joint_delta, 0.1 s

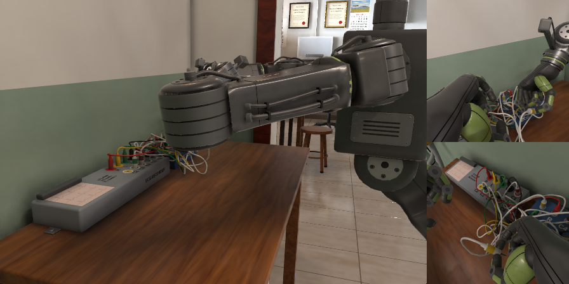R joints 84 34 -86 78 119 -67 23, 489 -47 115, -64 39 -66, 74 55 -40, 1, tips 18 35 106, 19 56 107, 6 45 63, -10 42 56, -22 41 51. L joints 76 51 -80 131 27 -53 98, 473 42 181, 28 -58 -77, -92 6 -38, 22, tips 17 -21 106, 17 -72 108, 6 -43 74, -10 -40 66, -21 -39 59. Torso joints 330. Base. Camera 33 881 333, 40 -89 -23, -91 -41 1

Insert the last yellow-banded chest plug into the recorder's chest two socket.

R484440524426555452494499t501507496i502492496r500500500l500500500 L478438500484458461520501t500500500i500500500m499500500r500500499l501500499 B500500500
